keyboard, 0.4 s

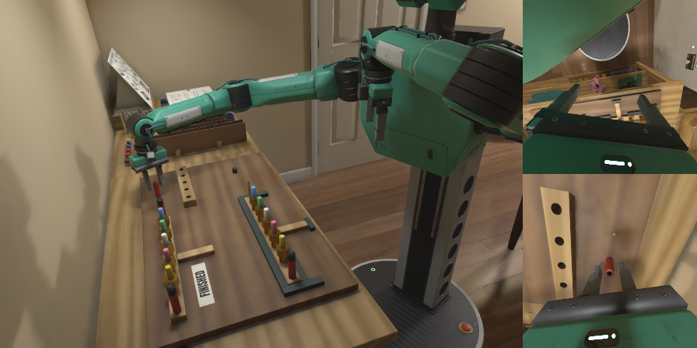R -403 607 1036, 0 100 -1, -81 0 -59, 32. L 266 384 882, 1 100 1, -6 1 -100, 110. Base. Camera 678, -4 50 87, 100 8 0

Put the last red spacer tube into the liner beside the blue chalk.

R> r1 x19
